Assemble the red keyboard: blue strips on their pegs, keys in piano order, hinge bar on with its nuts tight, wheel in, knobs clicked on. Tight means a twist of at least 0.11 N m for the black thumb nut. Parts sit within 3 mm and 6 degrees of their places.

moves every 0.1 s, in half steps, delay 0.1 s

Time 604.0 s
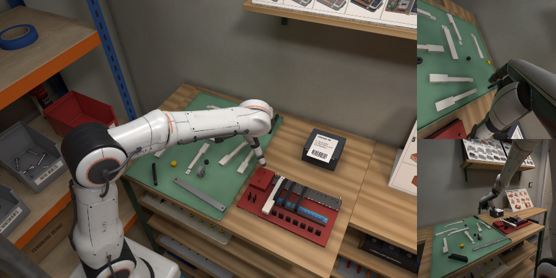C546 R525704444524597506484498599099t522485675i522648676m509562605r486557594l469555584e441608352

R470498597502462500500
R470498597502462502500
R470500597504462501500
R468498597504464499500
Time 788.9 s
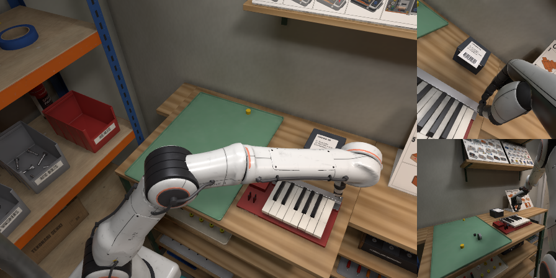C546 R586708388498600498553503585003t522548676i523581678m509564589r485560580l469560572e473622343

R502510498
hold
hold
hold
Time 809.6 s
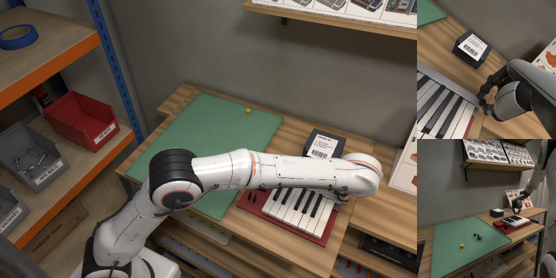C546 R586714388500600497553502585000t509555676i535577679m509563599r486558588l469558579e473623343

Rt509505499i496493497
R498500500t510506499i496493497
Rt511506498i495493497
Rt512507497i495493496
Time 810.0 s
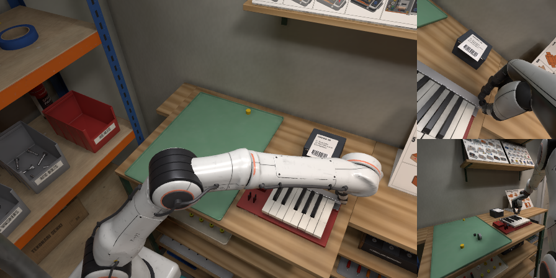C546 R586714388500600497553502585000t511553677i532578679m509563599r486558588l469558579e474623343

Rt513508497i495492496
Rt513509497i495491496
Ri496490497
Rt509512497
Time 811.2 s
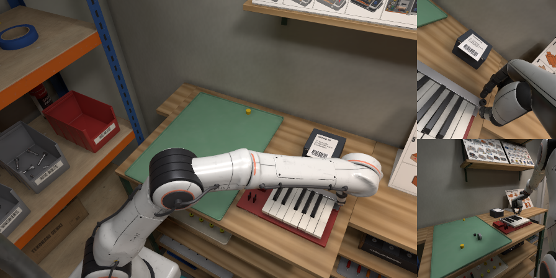C546 R586714388500600497553502585002t508549676i537582678m509563599r486558588l469558579e474623343

Rt504510499i498490498
Rt509511498i494488497
Rt510507499i495492498
Rt510506499
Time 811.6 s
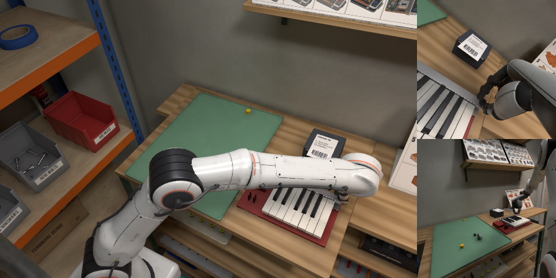C546 R586714388500600497553502585000t509555676i535576678m509563599r486558588l469558579e474623343

Ri496494497
Rt511506498i496493496
Rt512507498i495493497
Rt513507497i495493496
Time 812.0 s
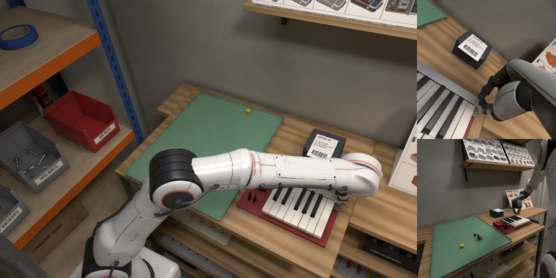C546 R586714388500600498553502585000t511553676i532578678m509563599r486558588l469558579e474623343

Rt512509497i494492497
Rt511510496i495490496
Rt510511497
Rt505500500i498500500
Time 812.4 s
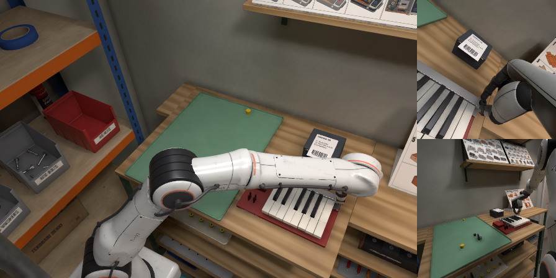C546 R586714388500600498553502585003t520549676i523582679m509563599r486558588l469558579e474623343

Rt503497500i499503500
Rt501496500i499505500
Rt498497499i502503499
Rt491499500i508501500
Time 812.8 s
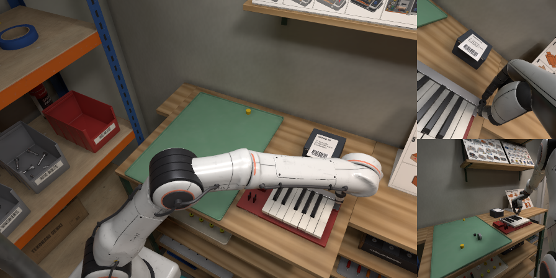C546 R586714388500600497553502585007t523545677i522585679m509564599r486558588l469558579e474623343

Rt486504500i513497500
Rt485507500i513494500
Rt492509500i507492500
Rt500510499i500491499
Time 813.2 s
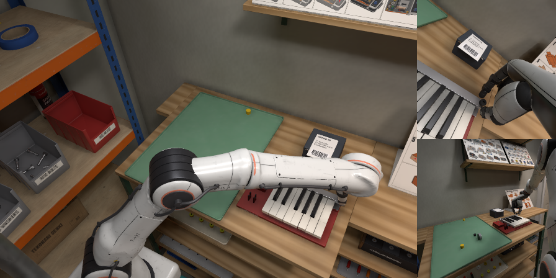C546 R586714388500600497553502585000t506551677i537580679m509563599r486558588l469558579e474623343

Rt507511499i495489498
Rt509510499i494489497
Rt510506499i496493497
Rt510506499
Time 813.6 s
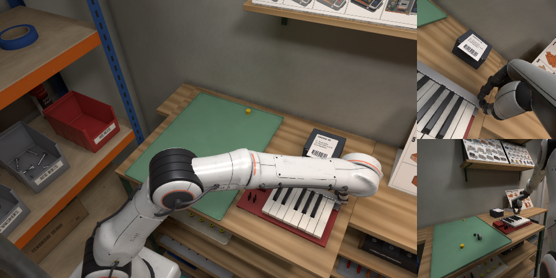C546 R586714388500600498553502585000t508555677i534576679m509563599r486558588l469558579e474623343

Rt511506498i496494497
Rt512506498i495493497
Rt512507498i494493497
Rt513508497i495492496
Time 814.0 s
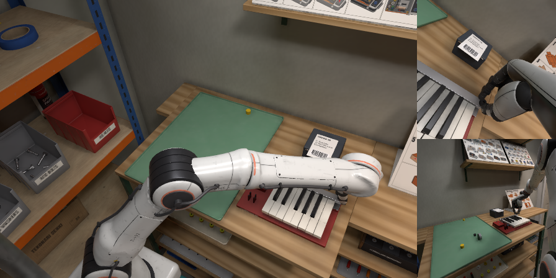C546 R586714388500600498553502585000t512552677i530579679m509563599r486558588l469558579e474623343

Rt512510496i495491496
Rt511511496
Ri499489497
Rt503498500i499502500
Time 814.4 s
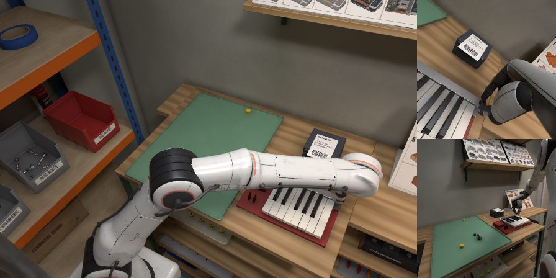C546 R586714388500600498553502585003t521549676i523582678m509563599r486558588l469558579e474623343

Rt502496500i499505500
Rt500496500
Rt494498500i505502500
Rt487502500i511498500
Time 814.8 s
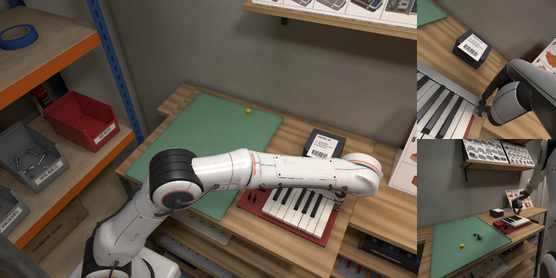C546 R586714388500600497553502585009t522545677i523586679m509563599r486558588l469558579e474623343

Rt484506500i514494500
Rt488508500i510493500
Rt497509499i503492499
Rt506510499i497490498
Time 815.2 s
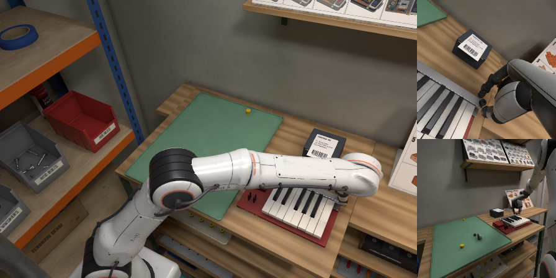C546 R586714388500600497553502585000t506551677i537580679m509563599r486558588l469558579e474623343

Rt510511498i495488497
Rt510507499i496492498
Rt509506499i496493497
Rt510506499i495494497
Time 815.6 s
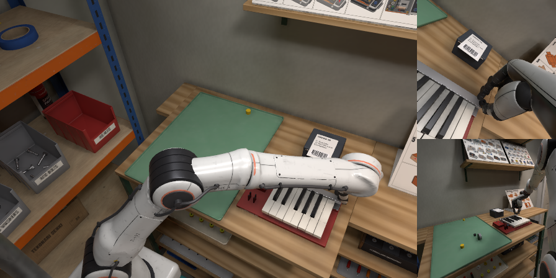C546 R586714388500600497553502585000t509555676i535576679m509563599r486558588l469558579e474623343

Rt511506498
Rt512507498i494493497
Rt513508497i495492496
Rt512509497i494491496
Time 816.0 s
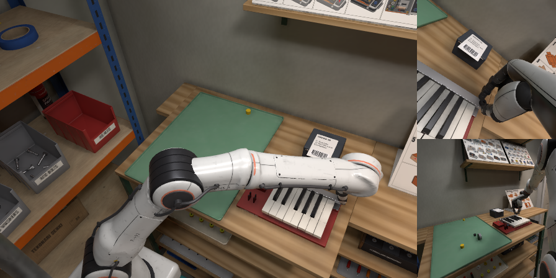C546 R586714388500600498553502585000t514550677i528580679m509563599r486558588l469558579e474623343

Rt511510496
Rt510511497
Rt505500500i499501500
R496498499t503497500i499504500
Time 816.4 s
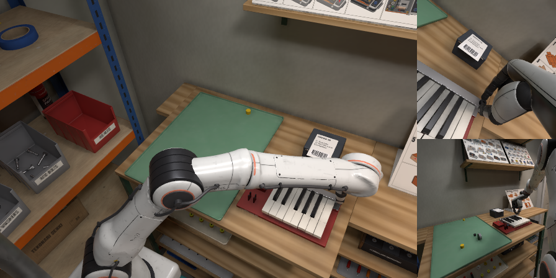C546 R586714388500600498553502585003t521548677i523581679m509563599r486558588l469558579e474623343

Rt501496500i499505500
Rt496497500i502503500
Rt490500500i509500500
Rt485505500i513496500
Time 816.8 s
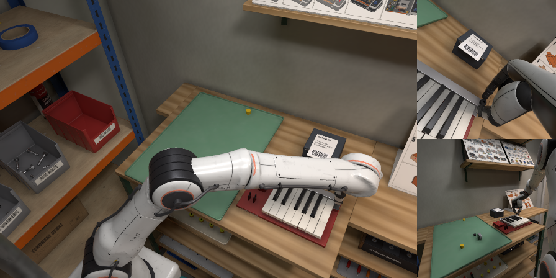C546 R586714388500600497553502585009t519545677i526586679m509563599r486558588l469558579e473623343

Rt486508500i512493500
Rt493508499i506492499
Rt502510499i499490498
Rt509511498i495489497
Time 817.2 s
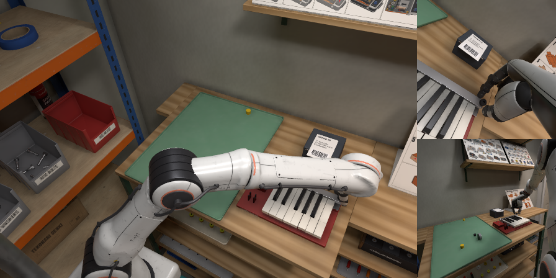C546 R586714388500600497553502585000t507554676i537577678m509563599r486558588l469558579e473623343

Rt511507499i495492498
hold
Rt510506499i496493498
Rt510506499i495493497
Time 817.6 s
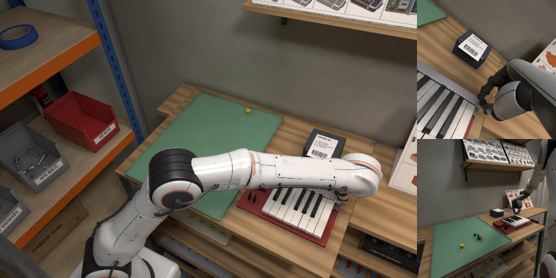C546 R586714388500600498553502585000t510554676i534577679m509563599r486558588l469558579e473623343

Rt511506498i495493497
Rt512507497i495492496
Rt513509497i495492496
Rt512510497i495491496
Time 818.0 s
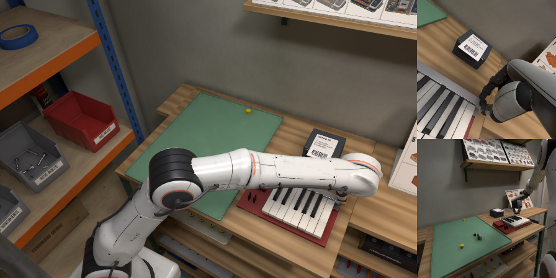C546 R586714388500600498553502585000t515550676i528580679m509563599r486558588l469558579e473623343

hold
Rt505500500i498500500
Rt503497499i499502500
Rt502495500i499504500
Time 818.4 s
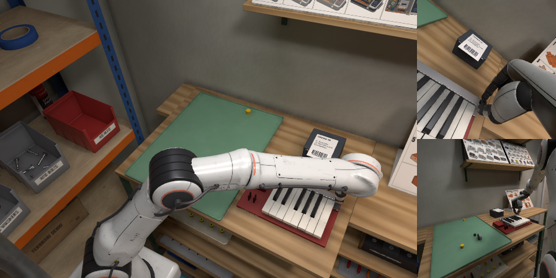C546 R586714388500600498553502585004t522548677i523583679m509563599r486558588l469558579e473623343

Rt499496499i501503499
Rt492499500i506501500
Rt486503500i512498500
Rt485507500i514494500
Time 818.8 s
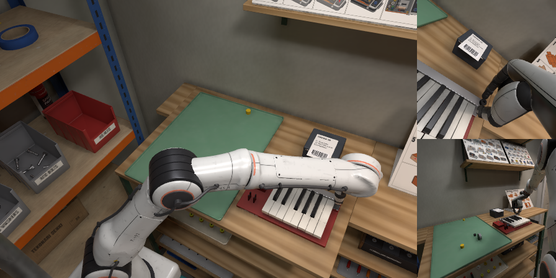C546 R586714388500600497553502585009t518545676i526586679m509563599r486558588l469558579e473623343

Rt490508500i509492500
Rt499509499i502491499
Rt507511499i496489498
Rt509511499i494489497
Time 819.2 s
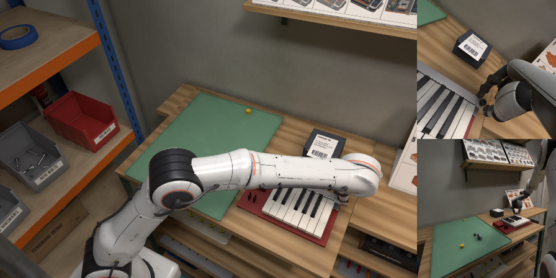C546 R586714388500600497553502585000t507554676i537576678m509563599r486558588l469558579e473623343

Rt509506500i495493498
Rt510506499
Ri496493497
Rt511506498i495493497
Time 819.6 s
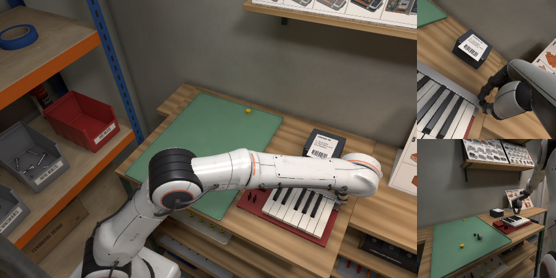C546 R586714388500600497553502585000t510554677i533577679m509563599r486558588l469558579e473623343

Rt512507497i494493496
Rt513508497i494492496
Rt512510497i495491496
Rt511511496
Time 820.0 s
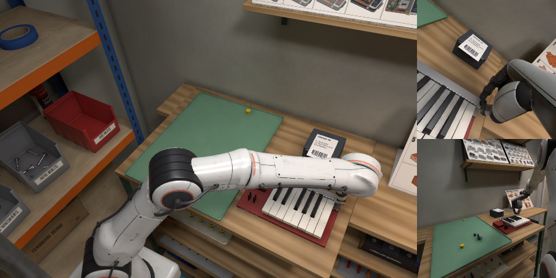C546 R586714388500600498553502585002t517549677i526581679m509563599r486558588l469558579e473623343

Rt508512496
Rt502499499i499501500
Rt500496500i499504500
Rt499495500
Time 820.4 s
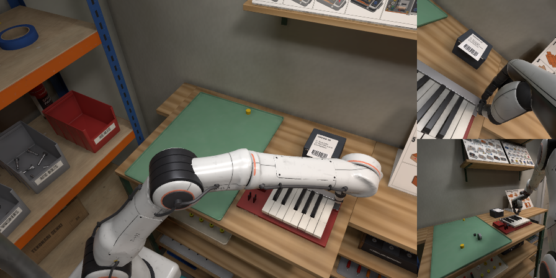C546 R586714388500600497553502585004t524548676i523583679m509563599r486558588l469558579e474623343

Rt494497500i503502500
Rt488501500i510499500
Rt485506500i514495500
Rt487508500i512493500
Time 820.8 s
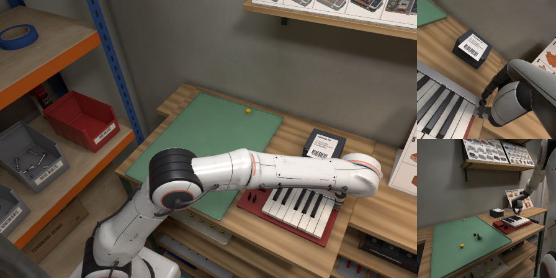C546 R586714388500600497553502585008t515545677i529585679m509563599r486558588l469558579e473623343

Rt495509500i504492499
Rt504510499i498490498
Rt509511499i494489497
Rt510507499i495493498
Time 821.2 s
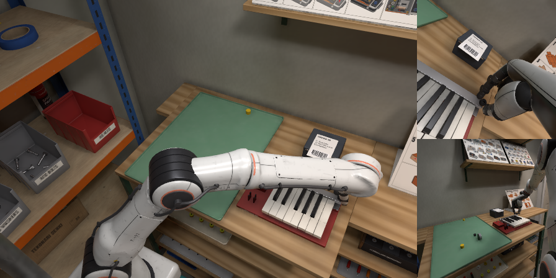C546 R586714388500600497553502585000t509555677i535575678m509563599r486558588l469558579e473623343

R498498500t509506499
Rt510506498i496494497
Rt510506498i496494497
Rt511507497i495493496
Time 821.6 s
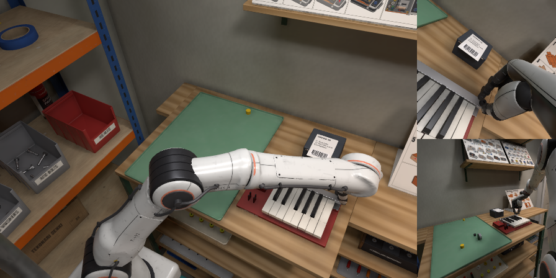C546 R586714388500600498553502585000t511553677i532577679m509563599r486558588l469558579e474623343

Rt512508497i495492496
Rt512509497i495491497
Rt511511497i496490497
Rt510512497
